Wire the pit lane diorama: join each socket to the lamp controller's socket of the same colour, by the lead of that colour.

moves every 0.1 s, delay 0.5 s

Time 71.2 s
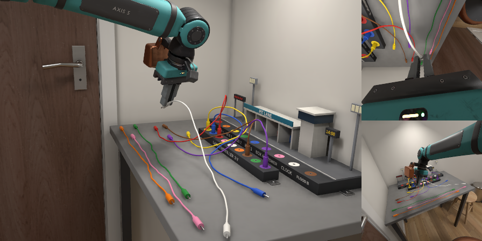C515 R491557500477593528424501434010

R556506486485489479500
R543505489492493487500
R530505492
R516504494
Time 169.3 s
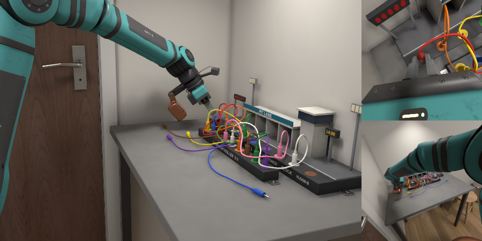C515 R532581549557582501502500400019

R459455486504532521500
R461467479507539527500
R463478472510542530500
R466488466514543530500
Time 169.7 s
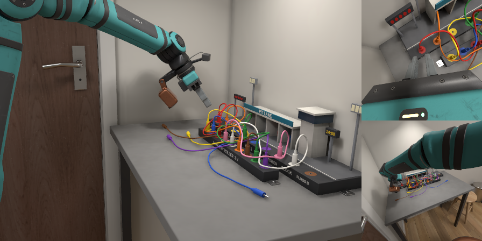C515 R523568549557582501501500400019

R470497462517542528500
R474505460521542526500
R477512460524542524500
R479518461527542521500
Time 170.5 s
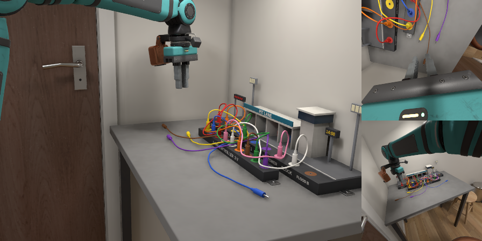C515 R500553533502600501427502431019

R495545487521505507500
R498536494
R498524497506500501500
R498512499502500500500
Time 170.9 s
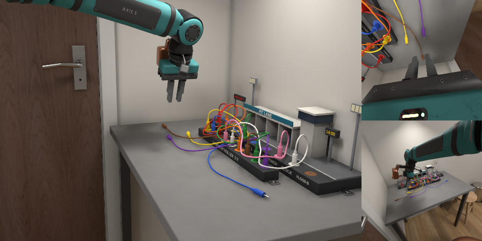C515 R494563521487592536406500465019

hold
hold
R500499499
hold
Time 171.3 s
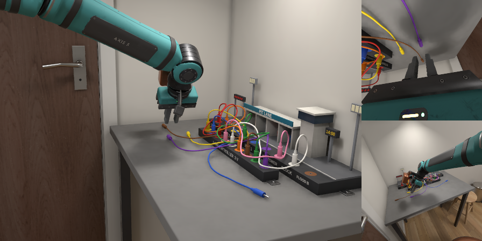C515 R493577517483580557404500472019

hold
R499502501504499501500
R498506502508499503500
R497515505516499505500
R496522507522499507500
R497523506522499507500
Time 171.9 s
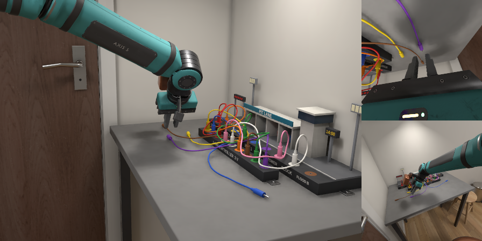C515 R492580517483580558404500472019

R499520503517500505500
R500513501510500503500
R500506499505500501481
R499502499
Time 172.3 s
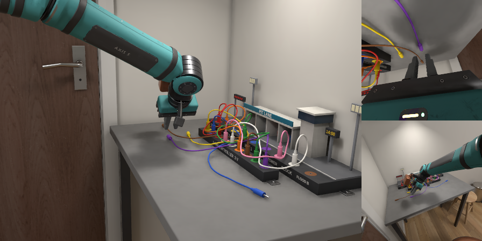C515 R492582518480575564404500471019

hold
hold
hold
hold
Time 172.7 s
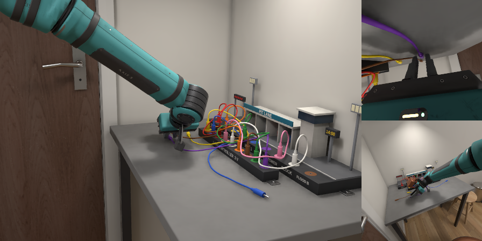C515 R492589520476559577405500470019

R499498500
R499494499
R500487498
R500473496498500499500
R501459495496499498500
R500445494489494496500
R501436493483487493500
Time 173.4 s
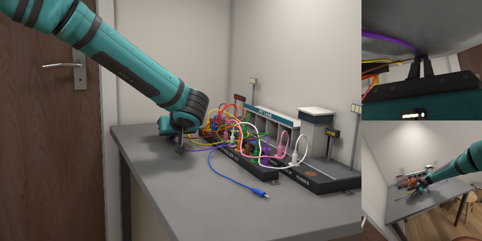C515 R492589519475557578405500470010

R505434490477480489500
R511436485473474486500
R521443479472470483500
R533453473472468480500
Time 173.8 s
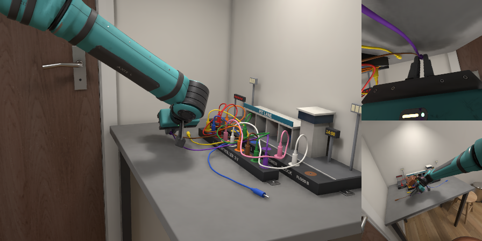C515 R492583519476559577405500470010

R544468467474467477500
R551482464476467475500
R555493462478467473500
R558501462480467471500
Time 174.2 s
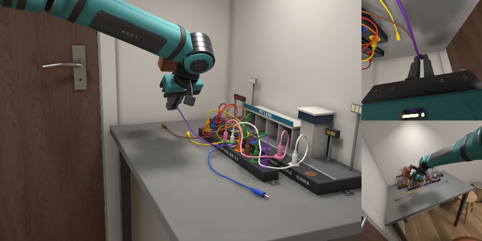C515 R493563516470577557412501452010

R559504462484466469500
R560506462487466467500
R561506462490467467500
R561506462493469469500
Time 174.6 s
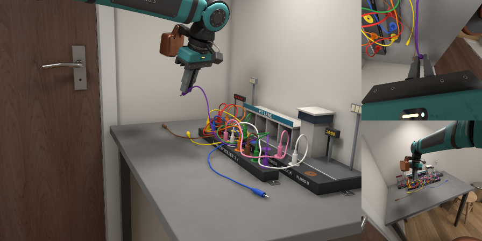C515 R506550507478595521436502424010

R558505464496475475500
R552505467498482482500
R541504474499490489500
R529504481
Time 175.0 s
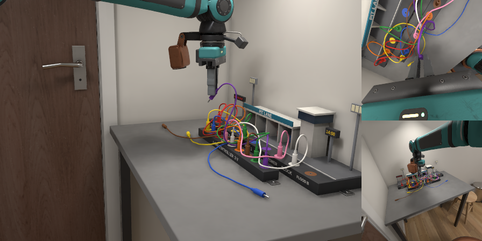C515 R525551495507600499469501405010

R516503489
R507501494500499499500
hold
hold
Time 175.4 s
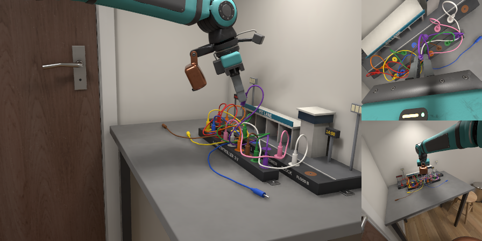C515 R544553483536593500498501400010

hold
hold
hold
R499499500
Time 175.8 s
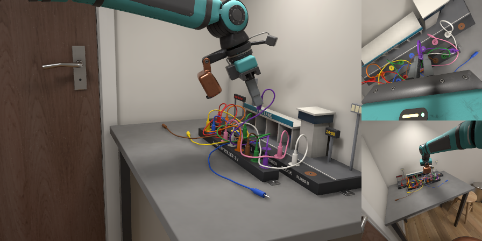C515 R552554478541591501502500400010

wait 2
R501501500500500498500
R504503500500500496500
R509507500500500491500
R514513500500500488500
R515526501501500486500
R514540500501500487500
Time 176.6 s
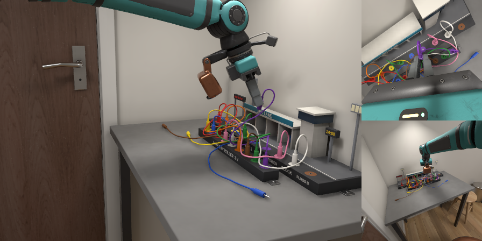C515 R552554478541591501503500400010

R509549500
R504550500
R500543500
R499534500
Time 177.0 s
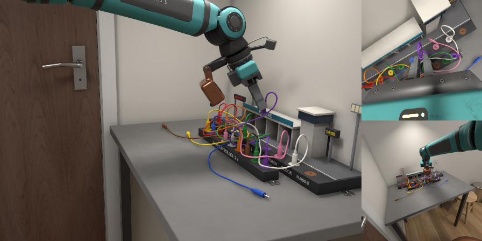C515 R555557479549587501503500400010

R499524499
R499518499
R499517500
R499514500
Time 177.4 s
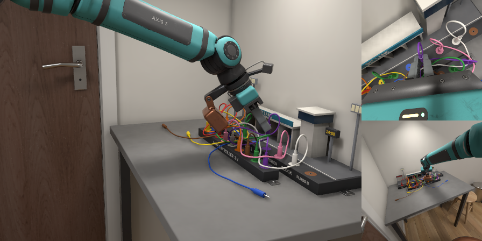C515 R558573479557582502503500400010

R499513500500500501500
R499511500
R500506500
R500501500
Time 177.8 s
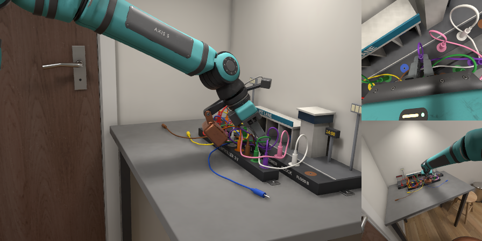C515 R558581479558582502503500400010

R500500500
hold
R499500500
hold
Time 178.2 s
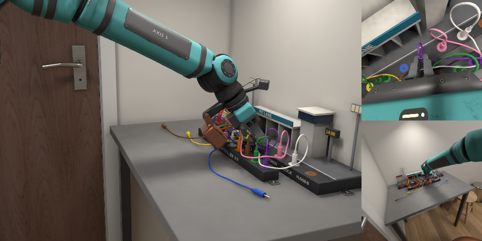C515 R558581479560580502503500400010

hold
R499504500
R499508500
R499513500
R499517500
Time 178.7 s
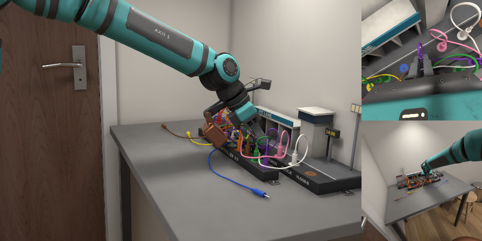C515 R558581479558582501503500400010

hold
R500516500
R500507500
R500500500
R500498500
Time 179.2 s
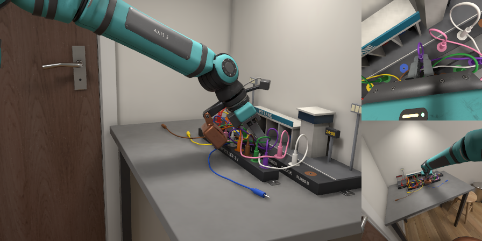C515 R558581479559581501503500400010

hold
hold
hold
R499498500500500500500
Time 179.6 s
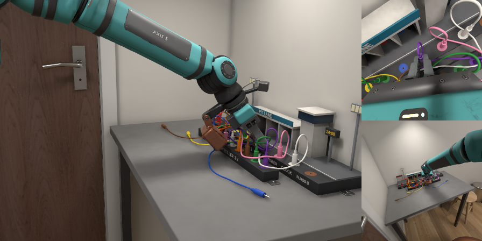C515 R558582479560580502503500400010

hold
hold
hold
hold
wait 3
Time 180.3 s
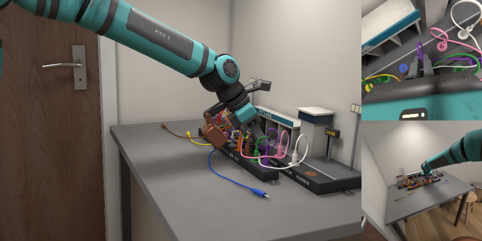C515 R558582479557582501503499400010

R499499500500500500510
R499499500500500500506
R499499500501500500500
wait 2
R499494500
R499489500
R499484499
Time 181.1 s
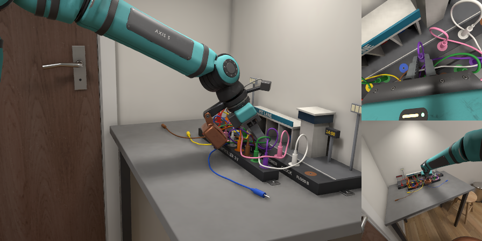C515 R558582479557582501503499400016

R499484499
R499488499
hold
hold
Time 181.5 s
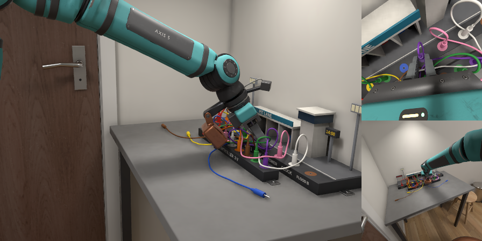C515 R558581479557582502502500400016

R500499500500500500484
hold
hold
hold
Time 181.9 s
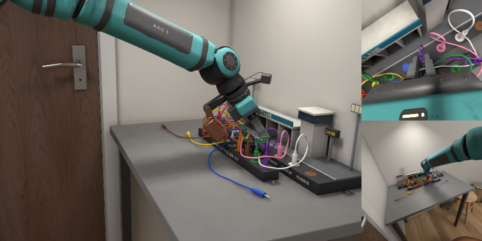C515 R558577479557582502503500400016

R499498499
hold
hold
hold
hold
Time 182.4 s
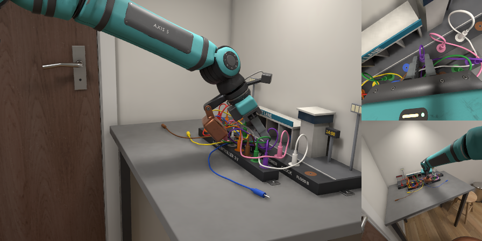C515 R558577479557582502503500400016

R499501499
R499505500
R499509500
R499512500
R499515500
R500517499
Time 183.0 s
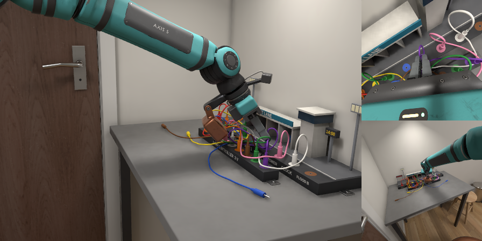C515 R558577479557582502503500400005

hold
hold
R500515499
R500510499
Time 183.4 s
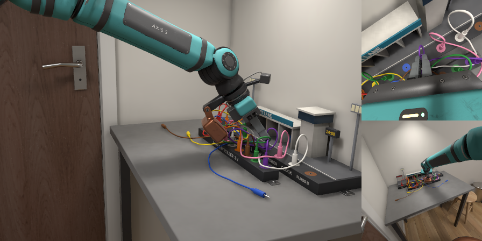C515 R558577479559581502503500400005

R500506499
R500504499
R500503499
hold
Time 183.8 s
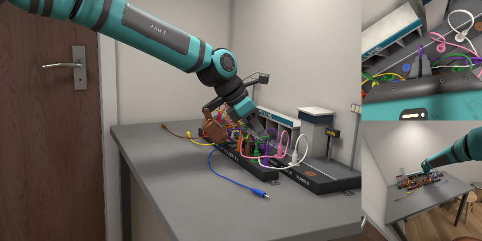C515 R558577479560580502503501400005

hold
R499505499
R499508499
R499513500
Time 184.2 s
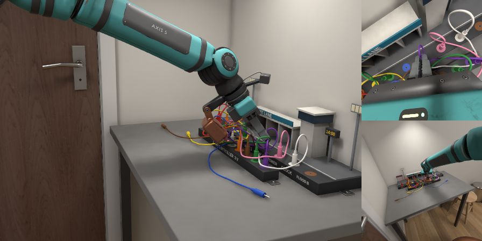C515 R558577479558581502503500400005

R500518500
R500521500
R500523499
R500523499
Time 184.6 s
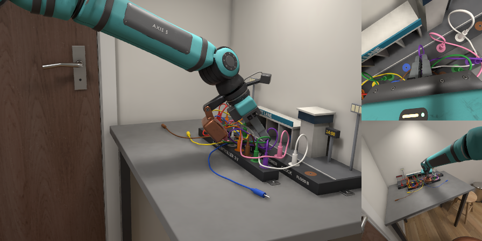C515 R558577479558581502502501400005

R500521499
R501515499
R501509499
R501505499
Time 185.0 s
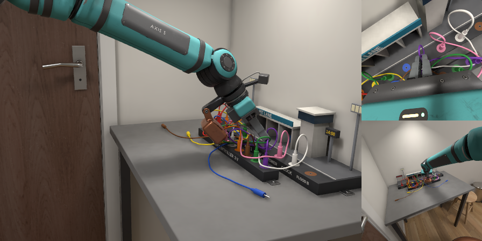C515 R558577479560580502503501400005

R500501499
hold
hold
hold
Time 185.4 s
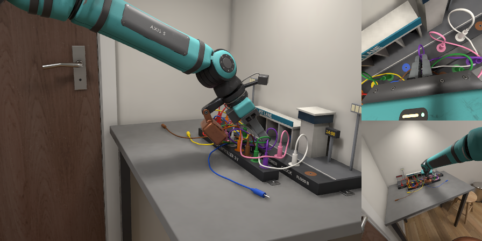C515 R558578479560580502503501400005

R499500500500500500511
hold
R500505500
R500509499
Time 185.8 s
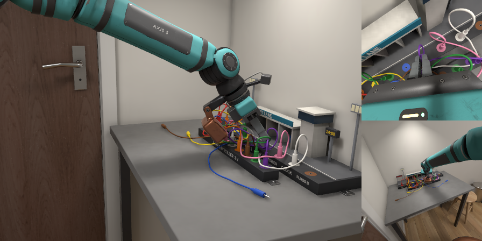C515 R558578479557582502503500400005

R500509499
hold
hold
hold
R500499500500500500484
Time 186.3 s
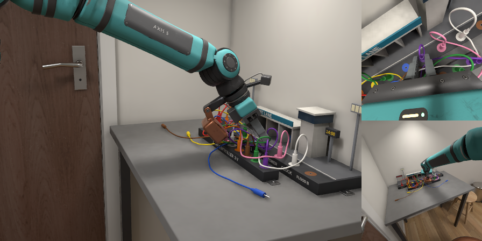C515 R558578479557582502503500400016

hold
R500499500
hold
hold
